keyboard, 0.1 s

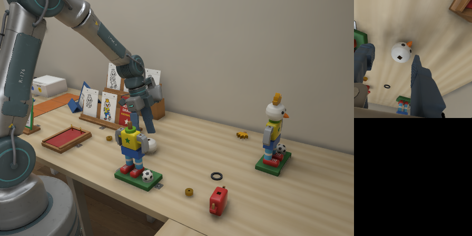R -118 500 945, 22 97 -10, 44 0 90, 80. Camera 1329, -1 43 90, 100 3 0

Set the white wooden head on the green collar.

> d2 f10 s1 x6
